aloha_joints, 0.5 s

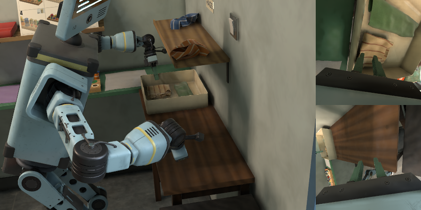R joints 78 77 -67 117 -76 52 23, 441 -279 131, 20 60 -78, 15 -80 -58, 31. L joints 59 73 -40 68 -78 80 -13, 460 573 71, 13 -38 -92, 0 -92 38, 25. Torso joints 433. Base. Camera 252 -1578 994, 8 89 -45, 99 -13 -8
[1.034, 1.281, -0.691, 1.188, -1.357, 1.396, -0.235, 0.23, 1.355, 1.348, -1.162, 2.039, -1.333, 0.899, 0.407, 0.28, 0.433, 0.000, 0.000, 0.000]

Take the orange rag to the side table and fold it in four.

[1.061, 1.375, -0.655, 1.265, -1.310, 1.472, -0.191, 0.23, 1.355, 1.347, -1.162, 2.039, -1.334, 0.899, 0.407, 0.28, 0.433, 0.000, 0.000, 0.000]
